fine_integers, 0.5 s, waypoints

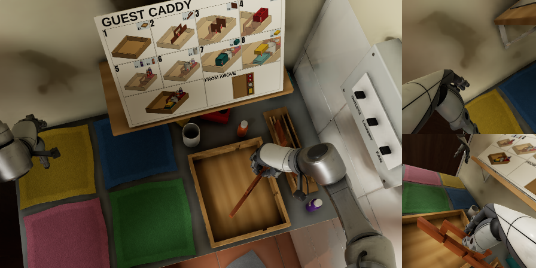R 415 -610 1051, -6 8 -99, 79 61 0, 1, tips 17 42 134, 24 60 136, 7 59 135, -11 59 130. L 673 -53 1100, 0 0 -100, -100 0 0, 104, tips 9 10 133, 25 -112 135, 6 -113 135, -11 -113 131. Base. Camera 229 -355 2083, 32 -12 -94, -32 -95 1
41474,-61013,105086,-13488,-27331,-655,116,1717,4227,13421,2396,5988,13551,657,5937,13462,-1110,5851,13044,67340,-5265,110040,-22219,22206,32,10370,877,989,13310,2492,-11248,13484,645,-11252,13532,-1140,-11329,13127,0,0,0

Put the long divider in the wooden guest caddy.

41163,-60062,104486,-8631,-29146,-466,0,1617,6928,12221,2161,4252,12767,564,5134,13013,-1105,5556,12925,67324,-5256,110032,-22220,22207,14,10370,877,989,13310,2492,-11248,13484,645,-11252,13532,-1140,-11329,13127,0,-1,0
